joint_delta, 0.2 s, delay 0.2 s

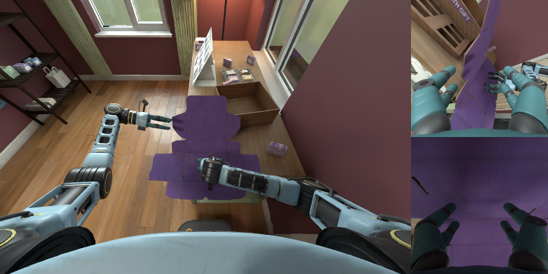R joints 30 22 -76 108 4 -87 -12, 408 -20 856, 51 -1 -86, 1 100 0, 81, tips 19 -48 131, 19 49 131, -19 48 131, -19 -47 131. L joints 35 20 -2 55 87 -97 52, 553 182 980, 4 -94 -35, -58 -31 75, 81, tips 19 49 131, 19 -48 131, -19 -49 131, -19 48 131. Torso joints 787. Base. Head 0 54. Camera 126 1 1476, 58 0 -82, 0 -100 0

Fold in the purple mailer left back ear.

R543465602402738458384498t499501500i500498500m500499501r500500500 L463521480527461525325500t500500500i500500500m500500500r500501500 B500500500
